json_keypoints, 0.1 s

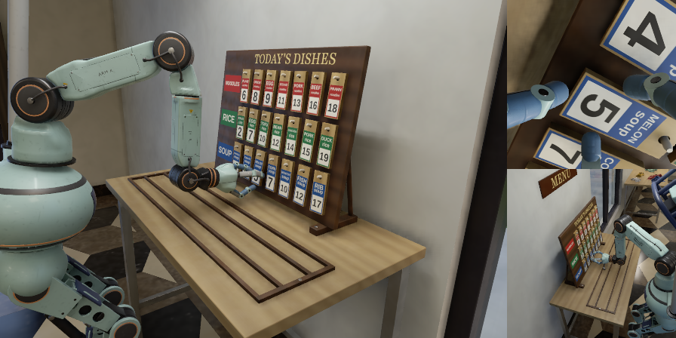R 525 -204 827, 98 -1 -19, 19 0 98, 54, tips 0 -30 145, 33 18 146, -32 18 146. Base. Camera -118 -1123 1201, 55 78 -29, 82 -57 1
{"arm": {"points": [406.8, -202.8, 849.7, 517.6, -203.5, 790.7, 531.6, -203.6, 862.8], "thumb": [0.0, -29.6, 145.0], "index": [32.9, 18.2, 146.0], "middle": [-32.3, 18.1, 146.2]}, "base": [0.0, 0.0, 0.000]}

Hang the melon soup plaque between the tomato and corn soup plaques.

{"arm": {"points": [381.7, -202.8, 859.0, 488.2, -204.4, 782.4, 510.0, -205.6, 886.3], "thumb": [0.0, -49.0, 146.1], "index": [45.1, 26.0, 146.1], "middle": [-45.2, 26.1, 146.2]}, "base": [0.1, 0.0, 0.000]}
